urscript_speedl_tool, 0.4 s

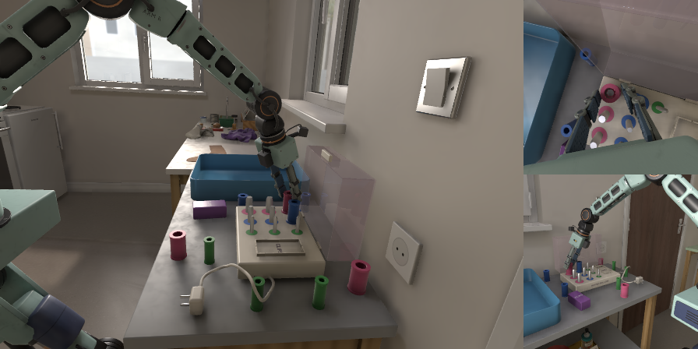R 94 310 750, 31 91 28, 61 3 -79, 48. Base. Camera 415, 2 32 95, 100 -5 0

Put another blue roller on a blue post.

speedl(in_tool([0.005, 0.000, -0.024, 0.00, 0.00, 0.00]), a=5)
rq_move(168)
set_base([0.000, 0.000, 0.000])
